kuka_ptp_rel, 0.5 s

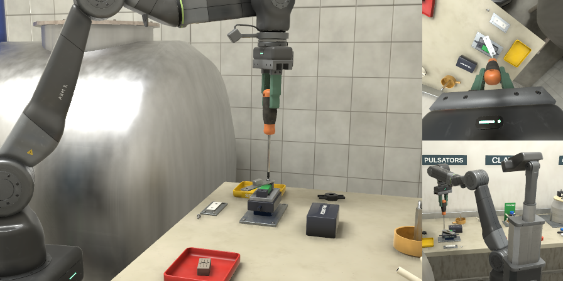R joints -28 35 48 0 98 1, 592 210 253, -1 0 -100, -46 89 0, 31. Torso joints 318. Camera 661 -903 367, -18 97 -18, 98 18 0

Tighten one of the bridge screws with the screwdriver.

PTP_REL {A1 -0.28, A2 -0.40, A3 0.67, A4 -0.20, A5 -0.85, A6 -61.05}
GRIP(15.3)
